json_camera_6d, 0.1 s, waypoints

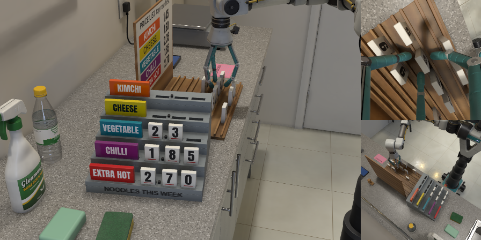R 129 -128 1588, 0 87 49, 26 48 -84, 41, tips 0 -27 199, 23 14 199, -23 13 200. Base. Camera 728, 0 -87 -49
{"arm": {"position": [0.129, -0.128, 1.588], "rotation": [0.967, -0.124, 0.225, 0.257, 0.475, -0.841], "gripper": 0.041, "thumb": [0.000, -0.027, 0.199], "index": [0.023, 0.014, 0.199], "middle": [-0.023, 0.013, 0.200]}, "base": [0.000, 0.000, 0.000]}

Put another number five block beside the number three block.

{"arm": {"position": [0.129, -0.129, 1.588], "rotation": [0.967, -0.123, 0.225, 0.256, 0.476, -0.841], "gripper": 0.035, "thumb": [0.000, -0.021, 0.199], "index": [0.018, 0.011, 0.199], "middle": [-0.018, 0.010, 0.200]}, "base": [0.000, 0.000, 0.000]}
